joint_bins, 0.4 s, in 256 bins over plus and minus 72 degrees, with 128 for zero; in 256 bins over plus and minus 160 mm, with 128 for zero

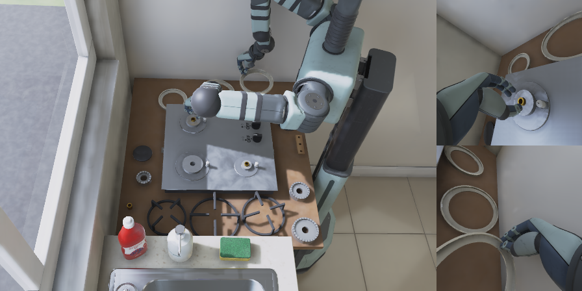R joints 120 -4 5 137 21 40 40, 351 -223 102, -15 8 -99, 90 -41 -17, 0, tips 13 36 104, 19 45 105, 5 45 105, -9 36 47. L joints 100 23 48 112 29 38 -40, 471 63 99, 3 2 -100, -91 42 -2, 25, tips 12 -21 104, 20 -58 105, 6 -59 105, -8 -34 55. Torso joints 824. Base. Camera 124 1096 1429, 13 -56 -81, -95 -31 6

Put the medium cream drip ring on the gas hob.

135 129 129 131 127 125 127 0 128 128 128 128 128 128 128 128 128 128 128 128 128 128 128 128 128 128 128 80 128 128 128 128 128 128 128 128 128 128 128 128 128 128 128 128
